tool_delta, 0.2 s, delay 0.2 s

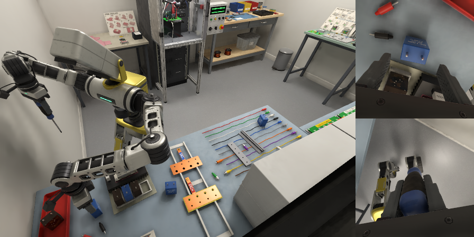R -597 509 587, 0 100 0, -90 0 43, 29. L -346 697 260, 0 100 0, -61 0 79, 75. Base. Camera 807, 0 69 72, 100 0 0

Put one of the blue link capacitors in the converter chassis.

R500500500500500500471 L500500505500500499500 B500500500
